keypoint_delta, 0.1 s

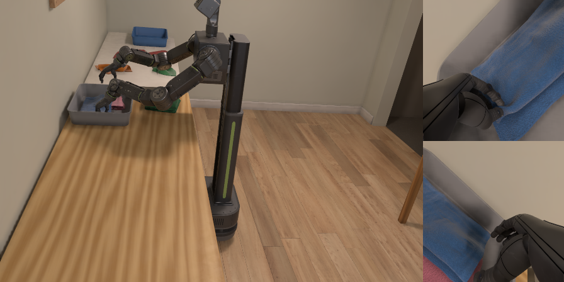R -529 822 2251, -4 100 -1, -99 -4 -12, 59, tips 13 3 104, 18 75 106, 4 75 105, -11 76 102, -24 77 91. L -504 934 2012, 10 99 1, 99 -10 12, 0, tips 15 -36 103, 23 -47 105, 3 -47 104, -11 -43 103, -23 -45 92. Base. Camera 964, 4 46 89, 100 -10 0

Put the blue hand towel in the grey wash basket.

R500500500505500500496500499t500500500i500500500m500499500r500500500l500500500 L503497501491500498491499498t502475486i494515493m501507497r500501500l500500500 B500500500
